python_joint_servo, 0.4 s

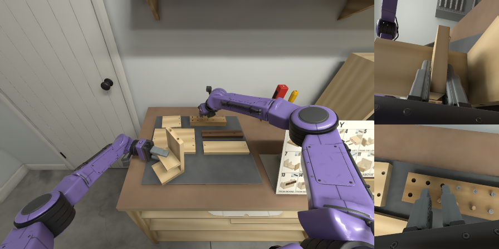R joints 103 38 59 68 -76 -48 -138, 734 -283 86, 57 5 -82, 9 -100 0, 19. L joints 66 13 97 44 18 -112 20, 508 -34 89, -55 -84 0, 0 0 -100, 22. Torso joints 741. Base. Head -15 43. Camera 130 -22 612, 70 -20 -68, -27 -96 0
right.servo_j([1.795, 0.662, 1.036, 1.194, -1.327, -0.839, -2.408])
right.gripper.move(0.019)
left.servo_j([1.149, 0.227, 1.695, 0.760, 0.317, -1.952, 0.357])
left.gripper.move(0.022)
torso.move(0.741)
base.move(0.000, 0.000, 0.000)
head.move(-0.270, 0.750)

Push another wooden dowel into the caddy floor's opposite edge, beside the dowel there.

right.servo_j([1.792, 0.662, 1.030, 1.195, -1.338, -0.828, -2.400])
left.servo_j([1.149, 0.227, 1.695, 0.759, 0.317, -1.951, 0.357])
left.gripper.move(0.000)
